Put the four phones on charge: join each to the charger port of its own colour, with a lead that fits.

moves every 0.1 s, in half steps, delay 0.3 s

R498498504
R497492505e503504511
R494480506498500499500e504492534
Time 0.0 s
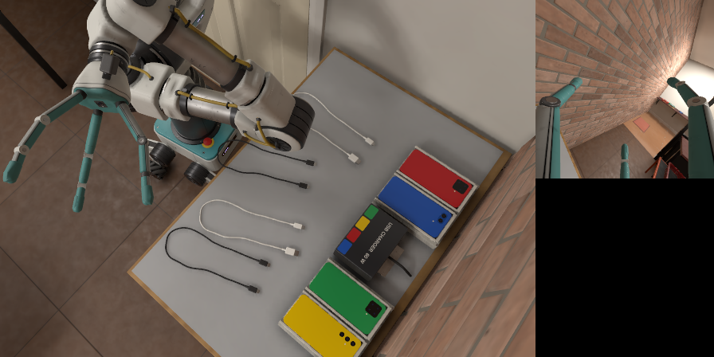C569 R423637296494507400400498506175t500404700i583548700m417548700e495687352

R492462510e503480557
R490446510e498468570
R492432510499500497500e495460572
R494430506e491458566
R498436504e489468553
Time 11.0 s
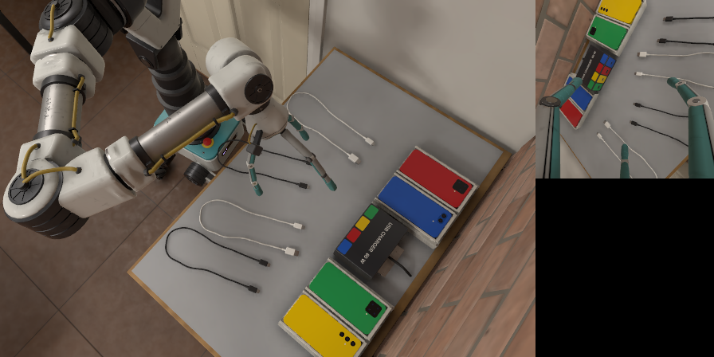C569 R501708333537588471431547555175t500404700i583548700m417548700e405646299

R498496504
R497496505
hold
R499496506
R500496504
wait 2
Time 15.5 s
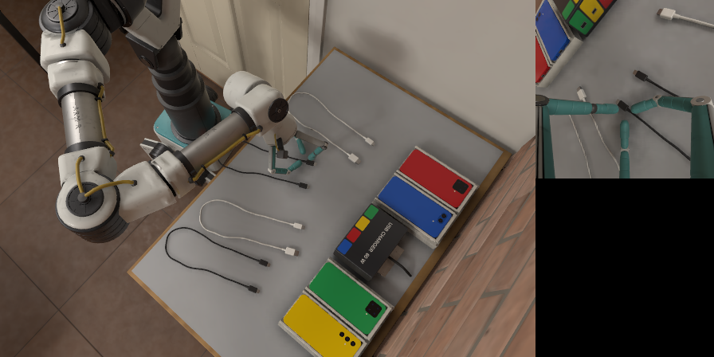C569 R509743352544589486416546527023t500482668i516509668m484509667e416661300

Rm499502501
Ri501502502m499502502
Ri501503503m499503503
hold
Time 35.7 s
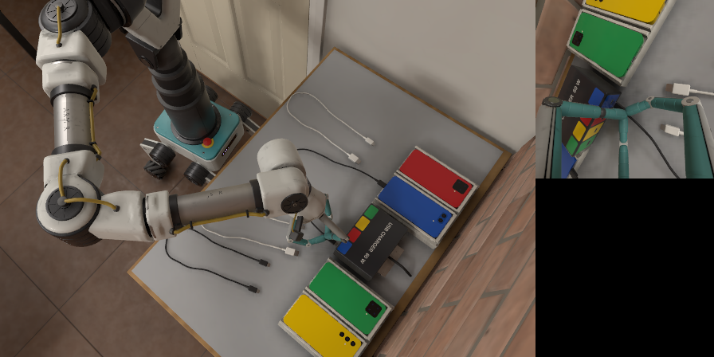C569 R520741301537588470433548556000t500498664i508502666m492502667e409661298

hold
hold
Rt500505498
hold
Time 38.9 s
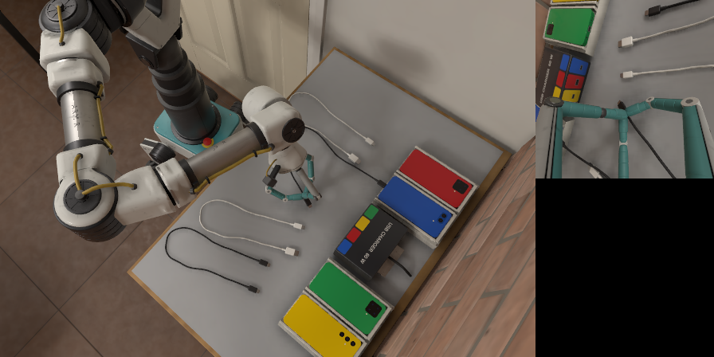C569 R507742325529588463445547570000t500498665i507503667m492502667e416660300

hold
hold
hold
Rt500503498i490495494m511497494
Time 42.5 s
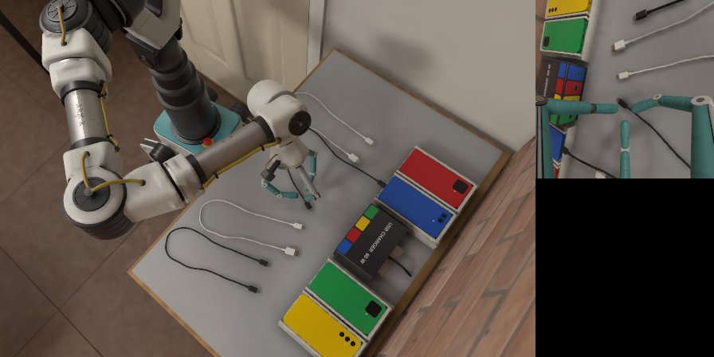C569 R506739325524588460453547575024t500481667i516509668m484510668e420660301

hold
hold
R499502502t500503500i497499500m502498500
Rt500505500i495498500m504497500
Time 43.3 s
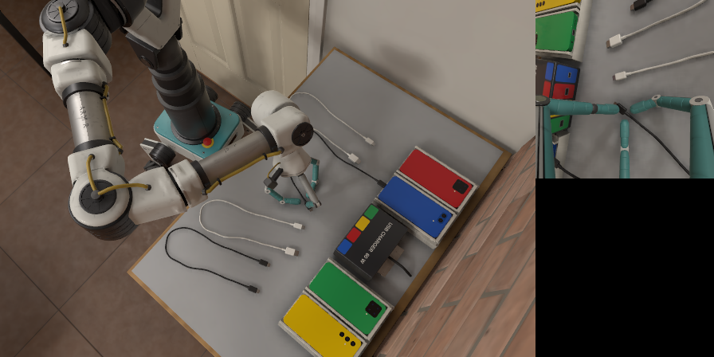C569 R507746323524588460455547576018t500484667i514507667m486507667e420662301

R499502502t500505500i496499501m504499501
R499504502t500505500i496499501m504499501
R499508502t500505500i500501501m500501501
R500512500t500501499i498500499m502500499
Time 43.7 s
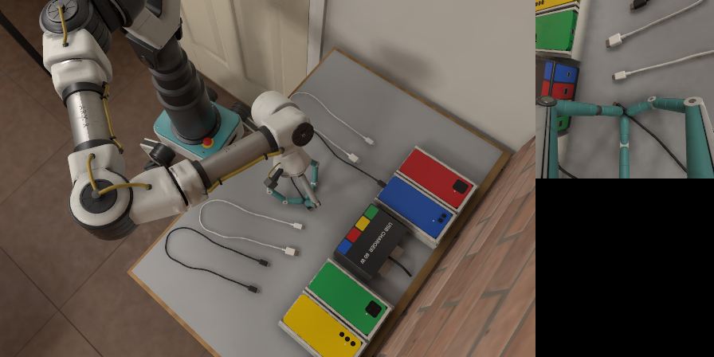C569 R507746323524588460455547576006t500491667i508504667m491504667e421662301

Rt500504497i494497496m506497496
Rt500507495i490495494m510495494
Rt500508495i489495494m511495494
hold
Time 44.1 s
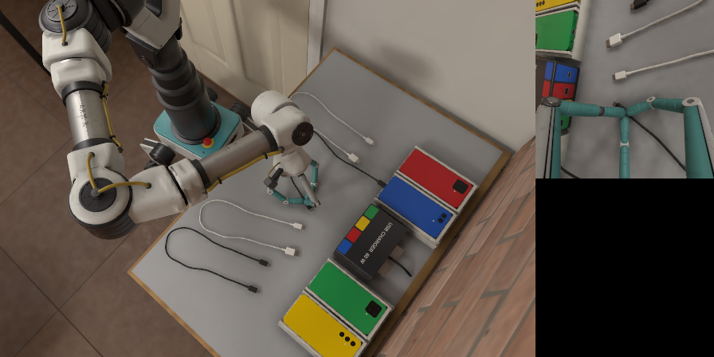C569 R507746323524588460455547576003t500494667i508504668m492504668e421662301

Rt500505498
hold
hold
R498504499
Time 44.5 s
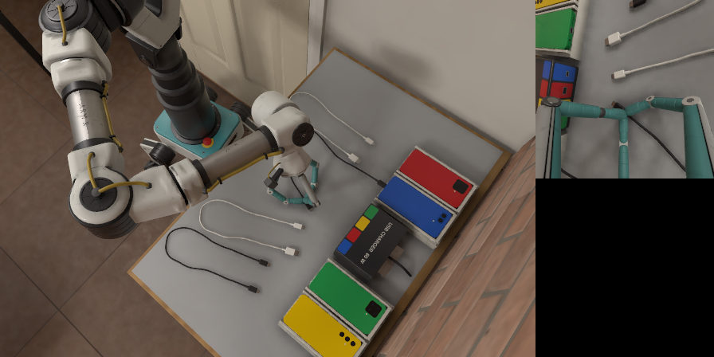C569 R507747324524589460455546576000t500497664i508502666m492502666e421662301

R498498499
R498492499
R498486499
R500476500
R500466500
R501462498
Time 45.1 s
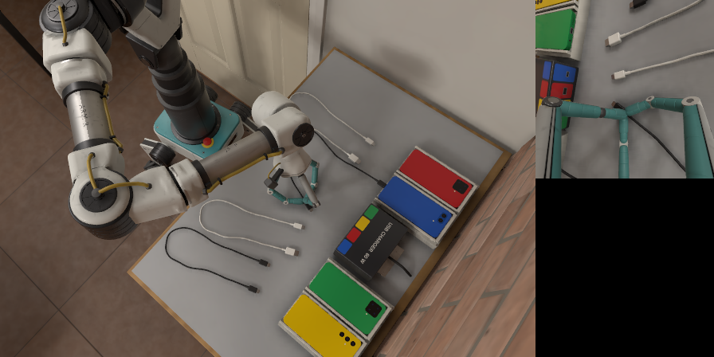C569 R507747323523589460455546576000t500497664i508502666m492502666e421662301

R502464496
R502472496
hold
hold
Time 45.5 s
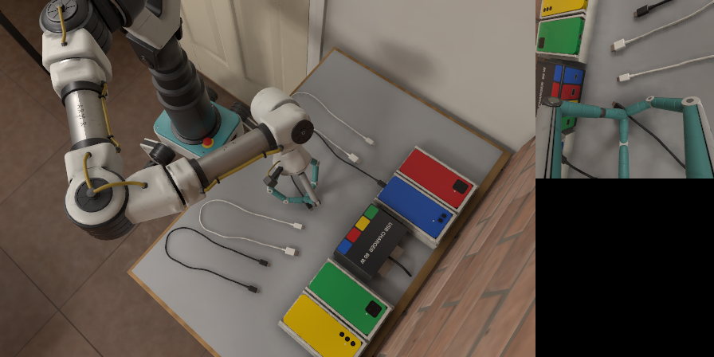C569 R507743323524588460455547576000t500497664i508502666m492502666e420660301

hold
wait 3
R507494488498494499500
R511488472498486499500
R518486451498474499500
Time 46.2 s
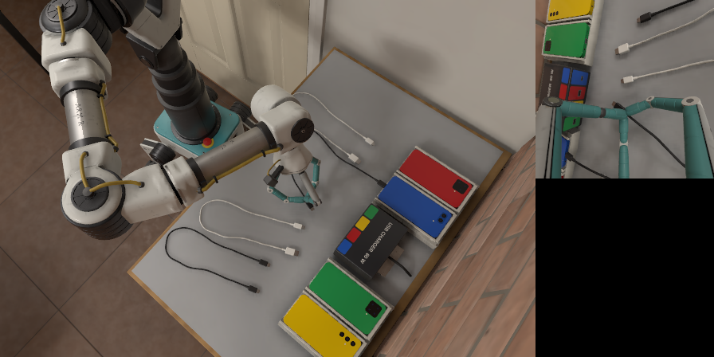C569 R508739322524588460455547576000t500497664i508502666m492502666e419659301

R520486438498466499500
R524494431498460499500
R527502430498460499500
R525508438498466499500
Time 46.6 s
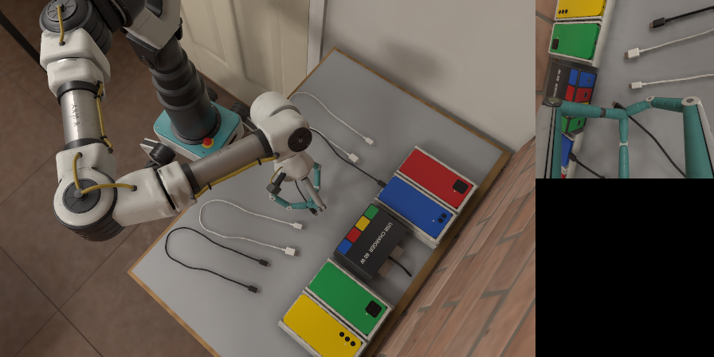C569 R510738317527588461449547572000t500497664i508502666m492502666e416658300

R521510452498476499500
R515506472e489502499
hold
hold
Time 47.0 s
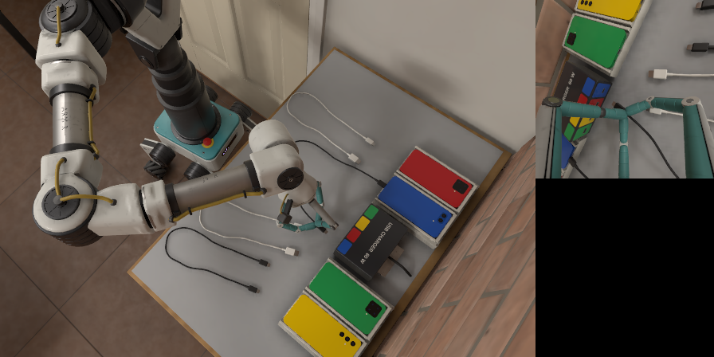C569 R515739306535588468435548559000t500497664i508502666m492502666e408659298

hold
hold
hold
hold
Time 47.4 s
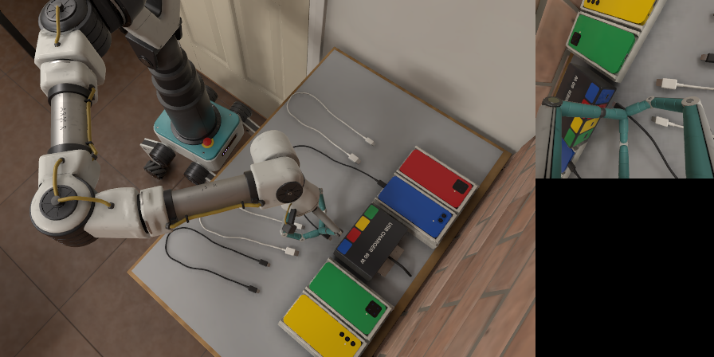C569 R516739304536588468433548557000t500497664i508502666m492502666e407659298

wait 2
R503500499
R509504496
R514506492502500501500
R516506491
R514504492
R513502493501500498500
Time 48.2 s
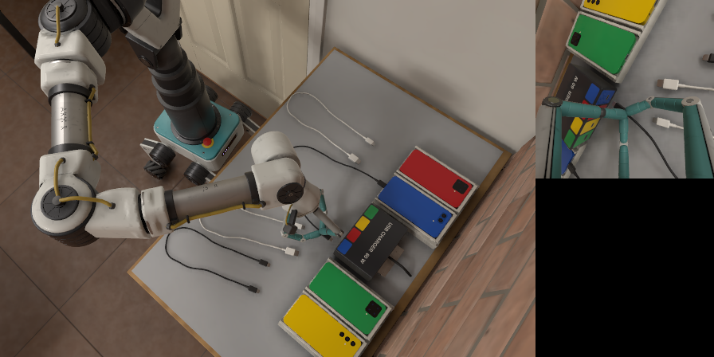C569 R517740303536588468433548557000t500497664i508502666m492502666e408659298

R510498494
R508498493
R507496495
R507498495
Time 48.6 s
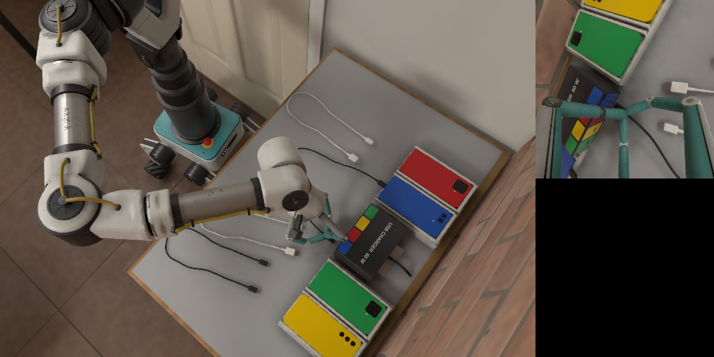C569 R519741301536588469433547557000t500497664i508502666m492502666e409660298

hold
hold
hold
hold
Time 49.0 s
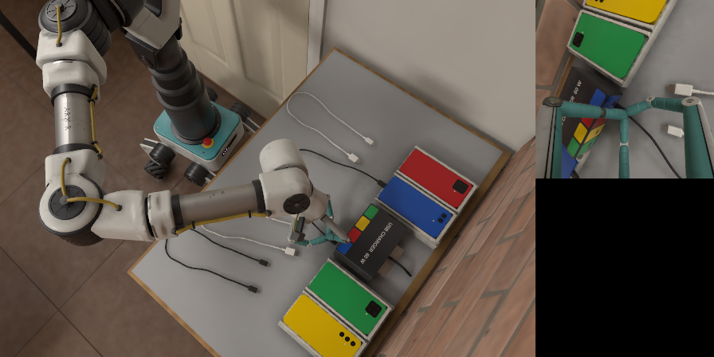C569 R520741300536588470433548557000t500498664i508503666m492503666e410660298

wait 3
R506496497
R507496495
R510496494t500502499i491496496m509496496
Rt500497502i497499499m503499499
R508498493
Rm503498499
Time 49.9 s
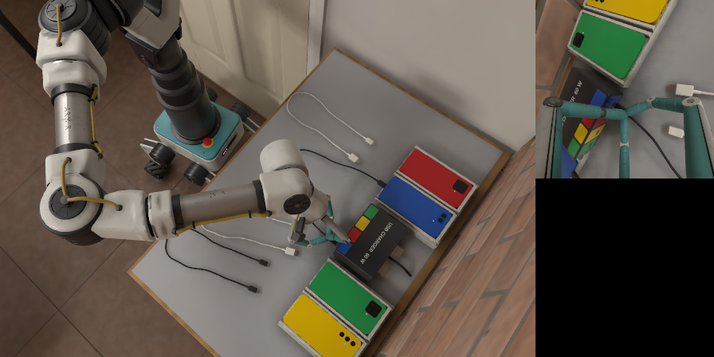C569 R521741300537588469433548557000t500498664i508504666m492504666e410661298

Rt500502499i492495497m507495497
Rt500506497i488493494m512492494
Rt500506496i487492493m512492493
hold
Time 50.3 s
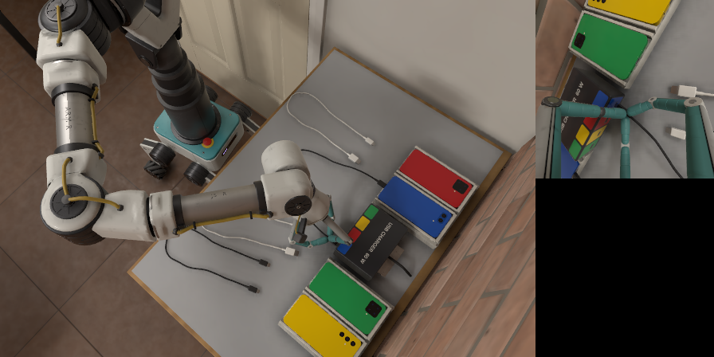C569 R521741300537588469433548557004t500496666i509506667m491506667e411661298

hold
Rt500501499
hold
hold
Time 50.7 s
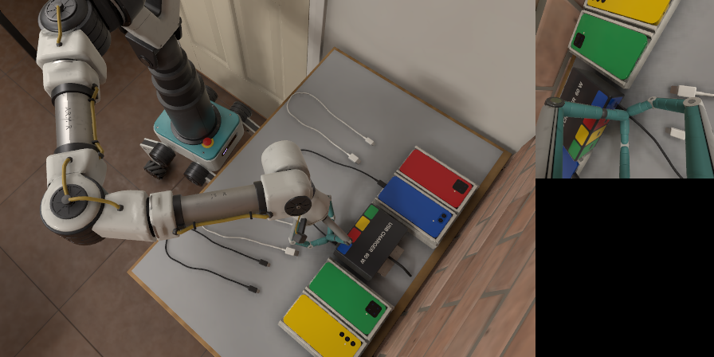C569 R521741300537588469433548557001t500500663i509505667m491505667e410661298

hold
R509496496
R512496491t500500501i490495495m510495495
R516496488t500495504i496498499m504498499
R517498486t500495503
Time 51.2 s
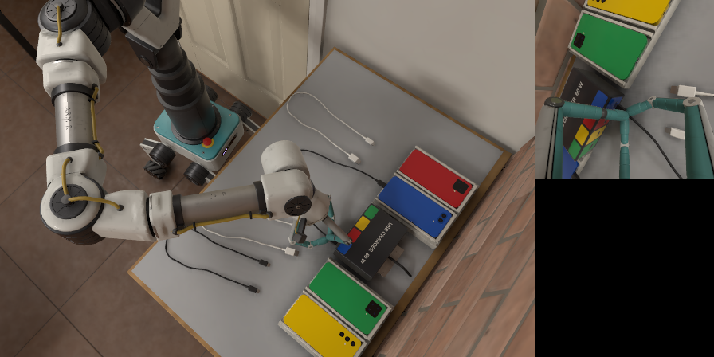C569 R521741300537588469433548557001t500500663i509505667m491505667e410661298

R519498485t500497501i494495497m506495497
R517496489t500504497i489492494m511492494
Rt500505497i485491491m515492491
hold
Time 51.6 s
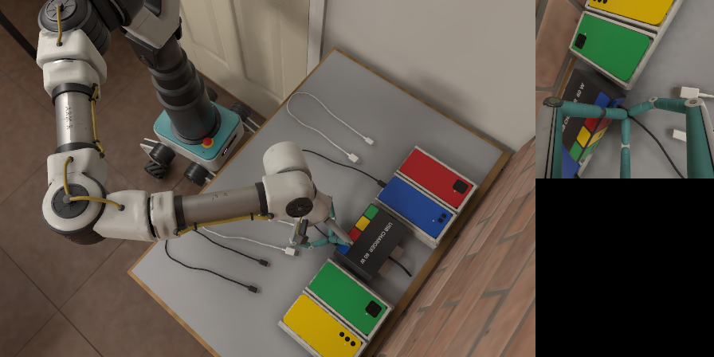C569 R522741299537588469433548557007t500496666i510507668m490508668e411661299

R501496503i485495492
R493498508
R485498515m514496493
R481498519t500499501
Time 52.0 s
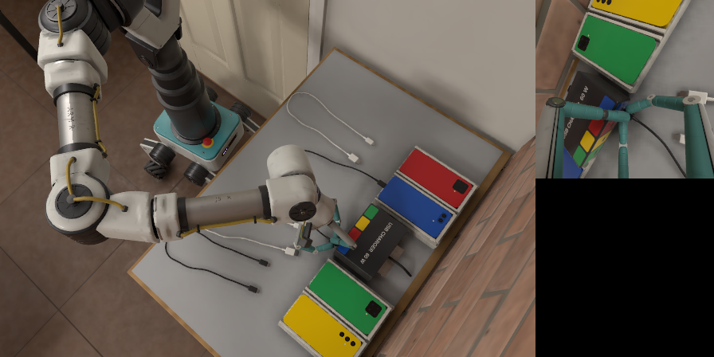C569 R524741297537588469433548557004t500503661i511501668m489503668e412661299

hold
Ri487502495
R495498504t500497503i492503498m508497496
Rt500495505i495505500m505499498
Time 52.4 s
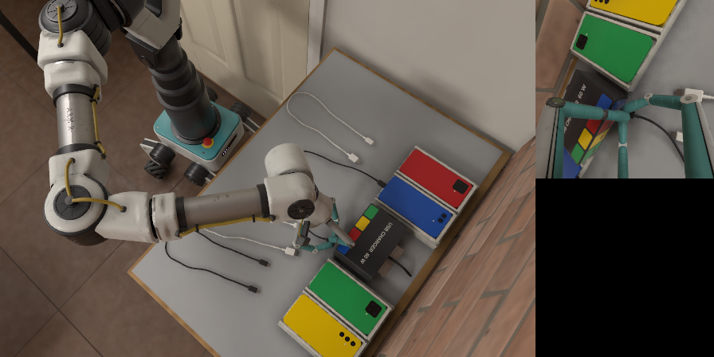C569 R523741299537588469433548557003t500502662i509496666m490504668e411661299

R498496504
Ri494504499
Rm506498497
R499498502t500496503
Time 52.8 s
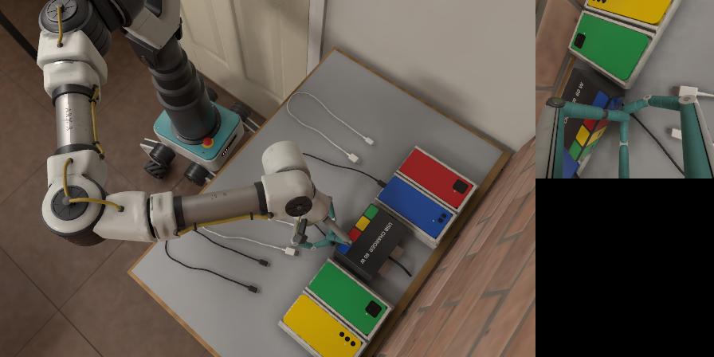C569 R522741299537588469433548557000t500502662i508497667m492503668e410661298

hold
hold
hold
hold
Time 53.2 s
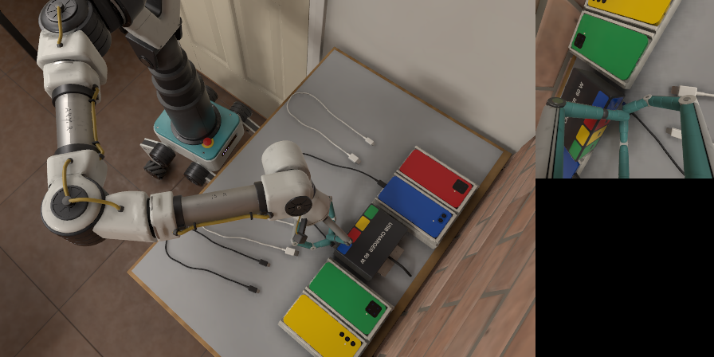C569 R522741300537588469433548557000t500502663i508497667m492503669e410661298

hold
R493492508500504500500i495502498
R488484514500510500500t500494504i497503499m504500498
R482474520500518500500t500488504i502506499m500502498
R480468523499524502500t500484504i505508500m496505498
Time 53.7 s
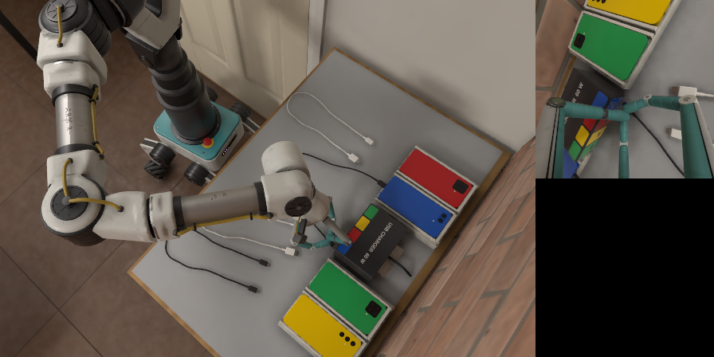C569 R521741299537588469433548557000t500502663i508497667m492503669e410661298

R483468523499522502500t500486504i505507500m495505499
R487470520499518502500t500494501i503505500
R491478513499512502500i501503500
R495486509
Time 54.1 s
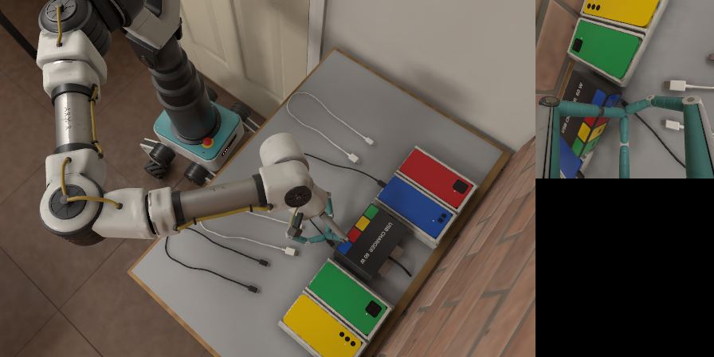C569 R519738301534588467438548562008t500490666i511503667m491505667e411660299

hold
hold
hold
hold
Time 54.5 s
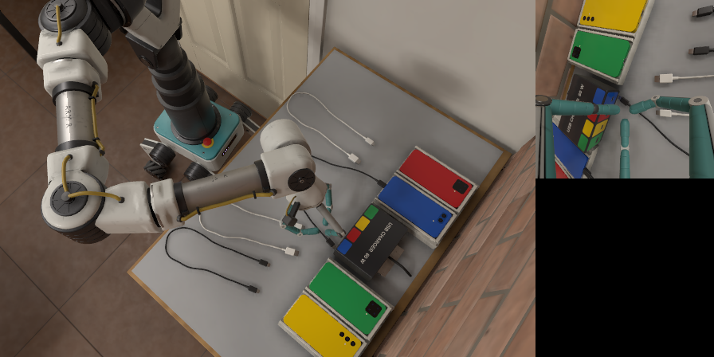C569 R517735303530588464443547567018t500485667i514507667m487508667e412658299

hold
R501508498
R506520494501498498500
R508532490
R511538488
R508538489500498500500
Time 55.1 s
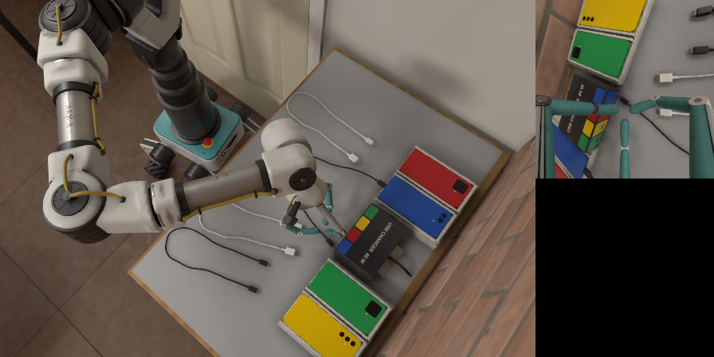C569 R517735303530588464443547567018t500485667i514507667m487508667e413658299

R508536493
R505530496
R504522497
R502514501
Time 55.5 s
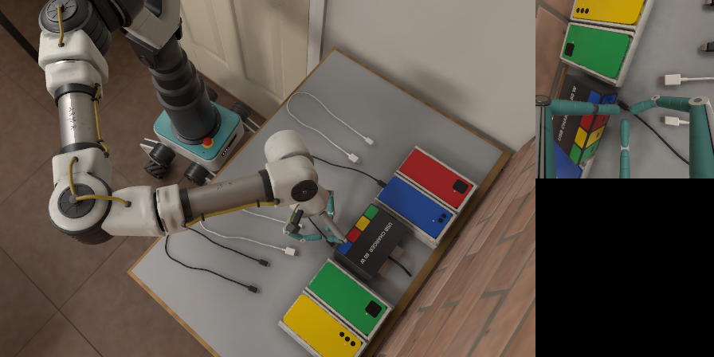C569 R519742301531588465442547567018t500485667i514507667m487508667e413661299

hold
hold
hold
R499500502t500505500i496498500m504498500
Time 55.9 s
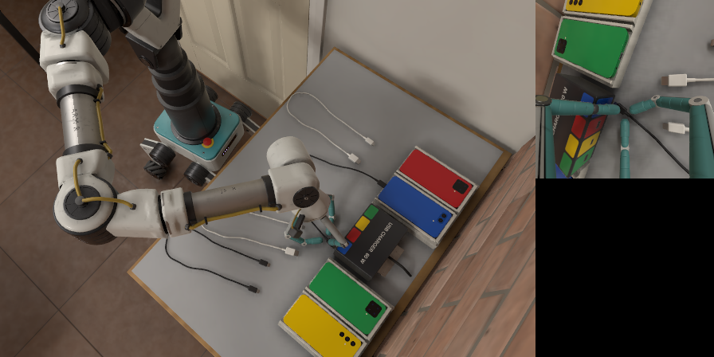C569 R520746300531588465442547567018t500485667i514507667m487508667e414663299

hold
R499502502t500505500i496498500m504498500
Rt500505500i496498500m504498500
Rt500505500i496498500m504498500
Rt500505500i496498501m504498501
